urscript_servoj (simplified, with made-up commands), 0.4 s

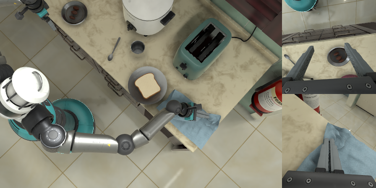R joints 70 52 -69 54 -148 57 61, 595 -561 828, 51 -60 -62, -74 -67 4, 2. L joints 124 66 -96 110 -68 108 -133, 334 266 988, 0 0 -100, 0 100 0, 80. Torso joints 102. Camera 239 -454 2188, 14 14 -98, 72 -69 1
right: servoj([1.2304, 0.9123, -1.1974, 0.9338, -2.5761, 0.9982, 1.0598])
right: rq_move(249)
left: servoj([2.1578, 1.1446, -1.6743, 1.9184, -1.1865, 1.8884, -2.3184])
left: rq_move(0)
set_torso([0.102])

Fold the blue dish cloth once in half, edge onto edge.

right: servoj([1.2315, 0.8693, -1.2023, 0.8721, -2.5940, 0.9692, 1.0645])
right: rq_move(169)
